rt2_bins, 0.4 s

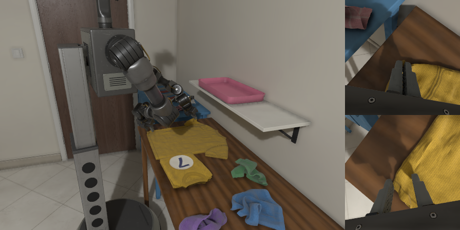R 315 189 27, 42 33 -85, 61 -79 -1, 34. L 677 196 49, 59 17 -79, 27 -96 0, 3. Base. Camera -160 -1109 699, 41 83 -38, 90 -44 1

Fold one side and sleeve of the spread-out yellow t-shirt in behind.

0 125 131 136 128 128 128 177 128 128 128 128 128 128 246 128 128 128
